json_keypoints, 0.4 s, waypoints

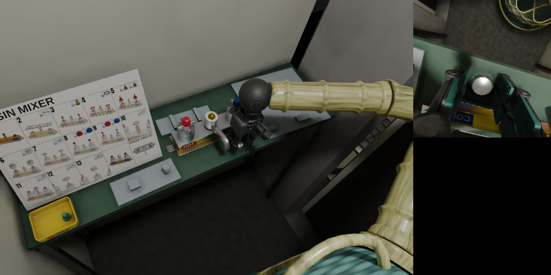R 582 -160 28, 0 0 -100, -19 98 0, 44. Base. Camera 147 155 832, 50 -22 -84, -29 -95 8
{"arm": {"points": [581.7, -159.9, 147.5, 587.8, -191.2, 27.5, 575.3, -128.5, 27.5]}, "base": [0.0, 0.0, 0.000]}

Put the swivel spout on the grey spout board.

{"arm": {"points": [591.6, -149.5, 274.3, 597.7, -180.8, 154.3, 585.2, -118.1, 154.4]}}
